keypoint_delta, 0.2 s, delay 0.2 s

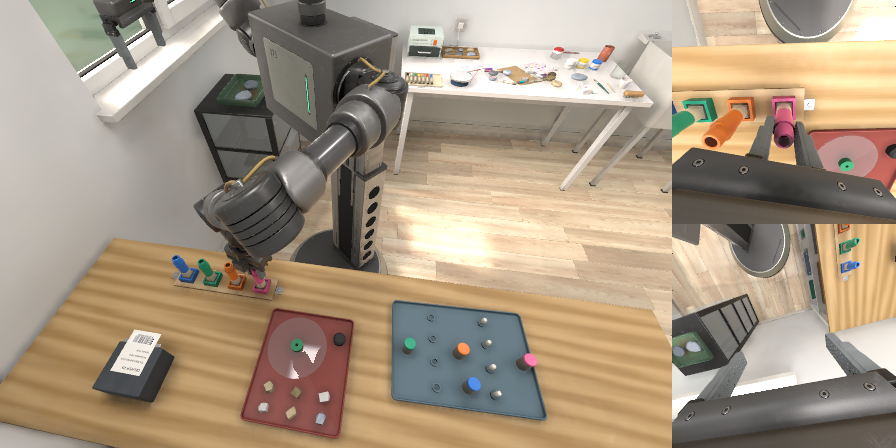R -467 295 784, -6 100 7, -23 5 -97, 110. L -239 748 431, 0 100 0, 91 0 -41, 27. Base. Camera 1646, -1 78 63, 100 2 0

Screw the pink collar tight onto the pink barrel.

R500500500 L499500500476500511527500491 B500500500
